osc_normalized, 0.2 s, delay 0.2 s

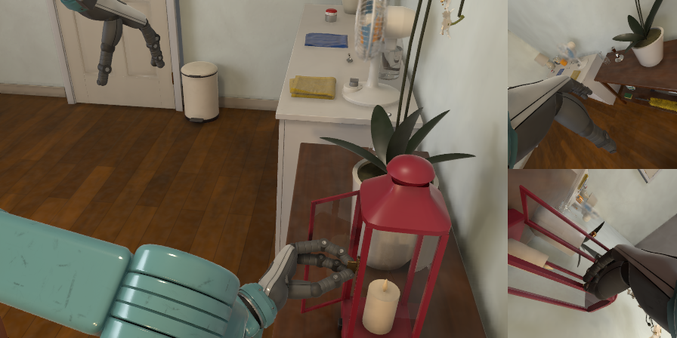R 503 -503 196, 69 -73 0, 69 66 30, 0, tips 13 37 123, 23 49 123, 3 53 125. L 467 -72 421, 0 0 -100, -100 0 0, 96, tips 15 12 123, 21 -106 124, 4 -106 125. Camera -4 -759 713, 64 56 -52, 65 -76 0

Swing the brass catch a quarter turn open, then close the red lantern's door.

[0.000, 0.001, 0.010, 0.016, -0.027, 0.000, 1.00, 0.000, 0.000, 0.000, -0.005, -0.014, -0.004, 0.000, 0.000, 0.000, 0.000, 0.000, 0.000, 0.000, 0.000, 0.000, -1.00, 0.000, 0.000, 0.000, 0.000, 0.000, 0.000, 0.000, 0.000, 0.000]
